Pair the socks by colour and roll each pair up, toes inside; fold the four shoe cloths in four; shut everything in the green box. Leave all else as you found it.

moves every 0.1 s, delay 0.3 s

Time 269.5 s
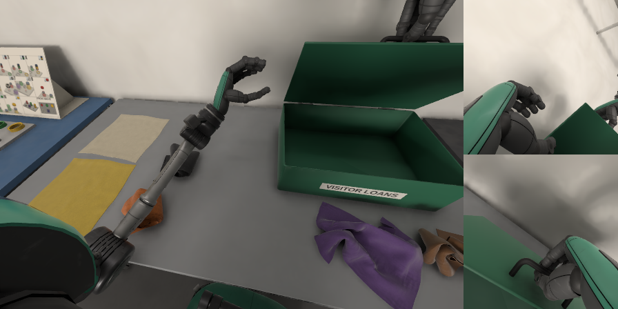C548 R587529348498599487518513598000t514548621i517555625m505551623r488553621l474562609e605521260 L522543355599488510516568429047t515484624i521422625m504421625r488422621l472419609e433595272 E519540

L514494502496496504500t500502501i500500501
hold
Rl500498500
Lt500501500m500501500
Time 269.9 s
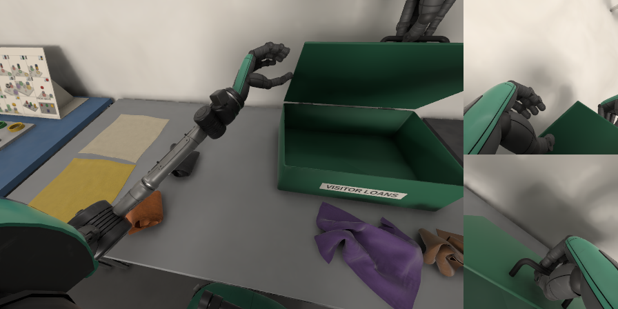C548 R587529347498599487518513598000t514548621i517555625m505551623r488553621l473562609e605521260 L533538356598497517515564424040t515480624i521425625m504424625r488424621l472422609e429588281 E519540

Lt500499500i500501500r500501500l501501500
L506499499t500499500
L512499498t500498500i500502500m500502501r500502500l500502500
L515499497t500496499i500503499m500501500
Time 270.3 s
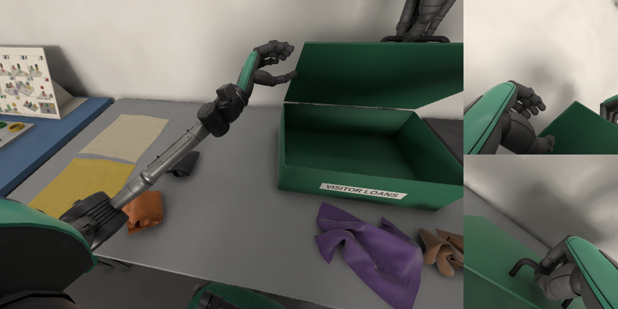C548 R588529347498599487518513598000t514548621i517555625m505551623r488553621l473562609e605521260 L534538356598499518515563423041t515481625i521425626m504425625r488424621l472422609e428586284 E519540

L515499497t500498500i500502500m500502500r500502500l500501500
L515499497i500501500m500502500l500502500
L514499498
L509500499l500501500
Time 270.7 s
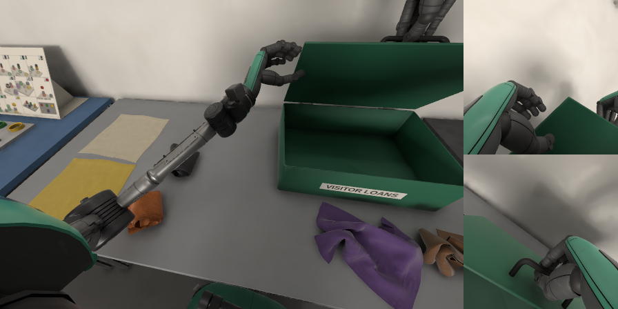C548 R588529347498599487518513598000t515548621i517555625m505551623r488553621l473562609e605521260 L539537355598499518515563423036t515478624i521428625m504426625r488426621l472424609e431586285 E519540

hold
hold
Lt500498500i500503500m500502500r500502500l500502500
Lt500494499i500503499m500502499r500503500
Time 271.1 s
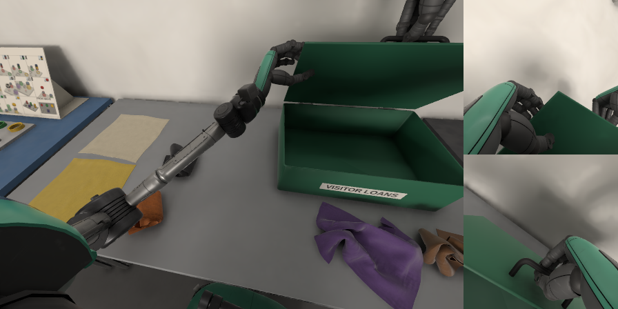C548 R588529347498599487518513598000t514548621i517555625m505551623r488553621l473562609e605521260 L543537355598499519515563423035t515478625i521428626m504428626r488427621l472425609e435587286 E519540

Lt500498500i500502500m500502500r500501500
Lt500497500i500502500m500501500r500504500l500504500
Lt501488497i500507499m500504499
Lt500499500i500501500m500501500
Lt501491498i500505499m500503499r500503500l500503500
Lt499504502i500499501m500500501r500501500
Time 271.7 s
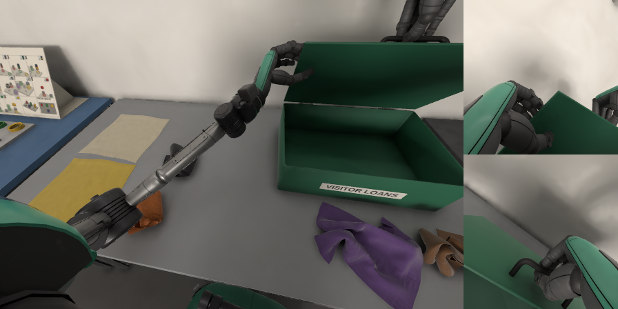C548 R588529347498599487518513598000t515548621i517555625m505551623r488553621l473562609e605521260 L543537355598499518515563423029t515475624i521431625m504430625r488430621l472428609e435587286 E519540

Lt500499500i500501500r500502500
Lt501490497i500506498m500504499
Lt500499500i500503500m500504500r500503500l501503500
Lt500499500i500501500m500501500r500503500
Lt500494498i500503499m500502499l500502500
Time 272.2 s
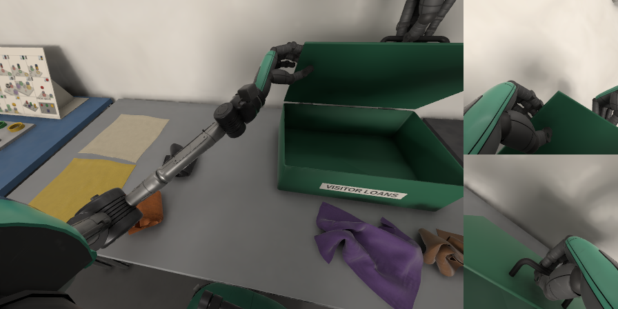C548 R588529347498599487518513598000t515548621i517555625m505551623r488553621l473562609e605521260 L543537355598499518515563423020t515469624i521435625m504433625r488434621l472433609e435587286 E519540

Lt499504501i500498500m499500500
Rl499498500 Lt500494498i500503499m500503499
Lt501486495i500508498m500505499r500501500l500502500
Lt503477490i499512496m501507497r499500500l501500500
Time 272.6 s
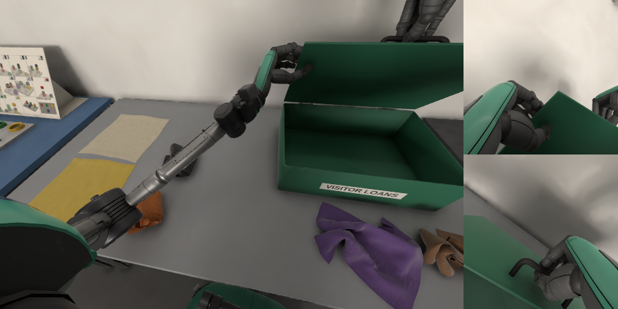C548 R588529347498599487518513598000t515548621i517555625m505551623r488553621l473562609e605521260 L543537355598499518515563423009t516462622i521440624m504436624r488437621l473435609e435587286 E519540

Rl500497499 Lt502483493m500504499r500504500l500504500
Lt501489496i500506498r500505500l500504500
Lt502484493i500510497m500503500
Lt503482491i500511496m500504498r500504499
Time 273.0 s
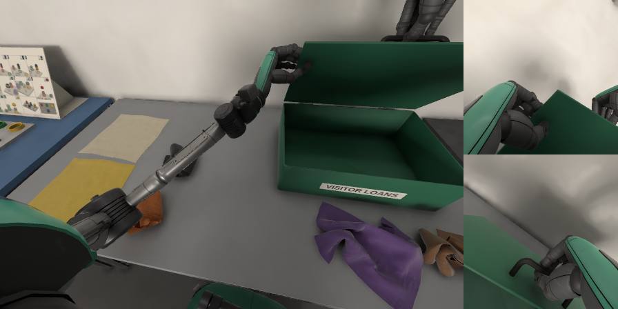C548 R588529348498599487518513598000t515548621i517555625m505551623r488552621l473562610e605521260 L543537355598499518515562423001t516458621i521443623m504441623r487438621l473436609e435587286 E519540

L500499500t503480490i499512495m500505498r500504498l501503499
Lt503479490i499512495
hold
L500499500500500500500r501503499l500502500
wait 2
Ll501503499
hold
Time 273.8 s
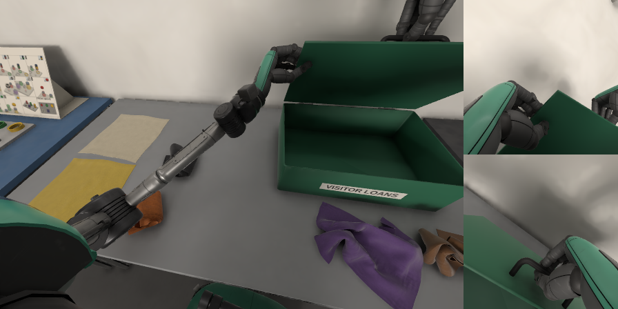C548 R588529348498599487518513598000t514548621i517556625m505551623r488552621l473561609e605521259 L543537355598499518515563424000t516458621i520444623m504443623r488442621l472440609e435587286 E519540

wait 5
Rt505523487i503482492m500496498r500499499l500498500
Rt503507496i503492496m499503500r500505500l499502500
Rt501486503i502506500m499509501r499514502l500504500
Rt499477504i500513501m500514502r500511501l500505500
Ri500512501m500513502r500510501l500507500
Rr500506500
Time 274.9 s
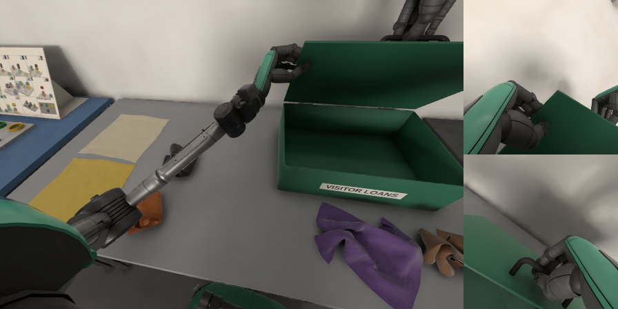C548 R588530347498599487518513597000t516547621i521556625m504555623r488557621l473564609e605521259 L543537355598499518515563424000t516458621i520444623m504443623r488442621l472440609e435587286 E519540

Rt500489502i499502500 Lt502479490l501502500
Rt500488502
Rt500487502
Rt499486502 Lr500502499
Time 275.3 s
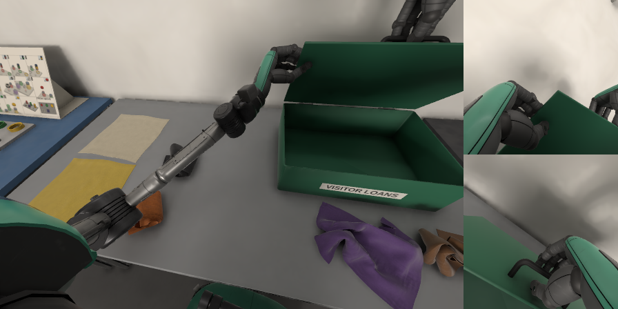C548 R588529348498599487518513597019t515534623i521568626m504567625r488567622l473570609e605521259 L543537355598499518515563424000t516458622i520444623m504443623r488442621l472440609e435587286 E519540

Rt499485502
Rt499485502
R499497499t499484502i500501500m500501500
R499489500t499483502 L501498502t503478490i500511496m500503499
R500482501t499483502m500502500r500501500l500501500
R500479501i500501500m500501500e492482504
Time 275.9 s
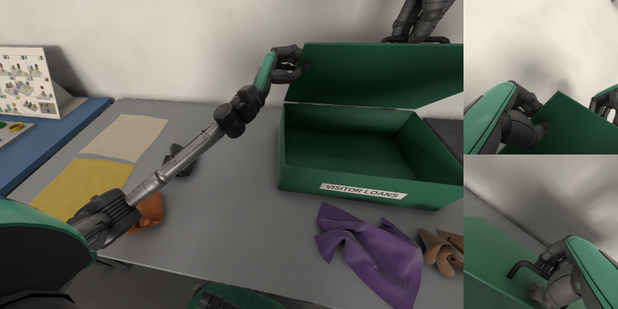C548 R588529348498599487518513597023t515530623i521568626m504568625r488569622l473571609e605521260 L543538354598499518514563424000t515459622i520444623m504443623r488442621l472440610e435587286 E519540

R500478502t500491500i500501500m500501500r500502500l500502500 Li499512495
R500478503t500501500 Lt502479490m501504498l501503499
R500481496501500500500t501509499
R500486481502500500500t501511499
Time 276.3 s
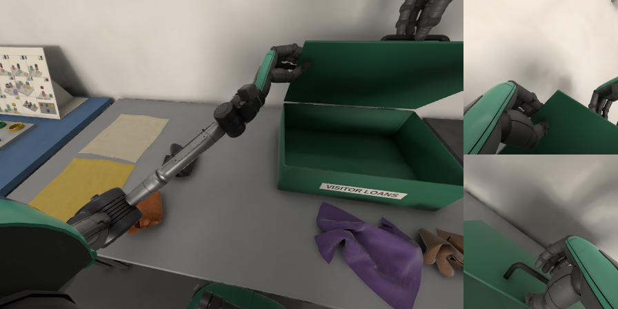C548 R588520349498599487518514597042t514512625i521569626m504569625r488570622l473572609e601514261 L543537355598499518515563424000t516458622i521444624m504442624r487442621l472440610e435586286 E519540

R502491466504500500500
R505496456505500499500
R509500450505499499500
R513504446505499499500
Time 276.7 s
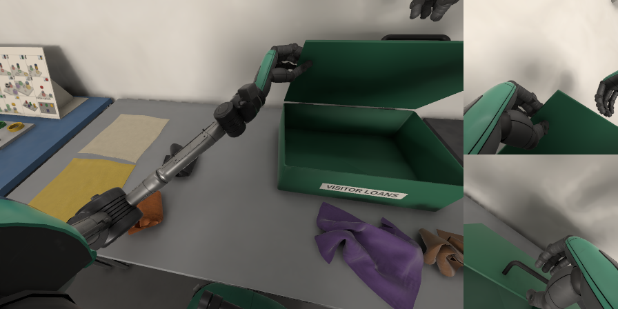C548 R588514342498599490518510598033t515522624i521570626m504570625r488571622l473573609e606514257 L543537355598499518515563424000t516458622i521444624m505443624r487442621l472440610e435586286 E519540

R517508444505499499500e533518450
R519511444505499499500e530515441
R521513447505499500500e524515438
R521514452505499500500
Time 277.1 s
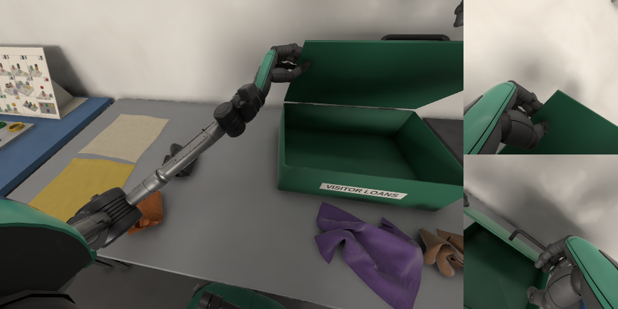C548 R593516320500600499517501598032t515523624i521570626m504570625r488571622l473573609e621522239 L543537355598499518515563424000t516458622i521444624m505443624r487442621l472440610e435586286 E519540

R519515458504500500500
R517513464504500499500
R513509474
R506504487
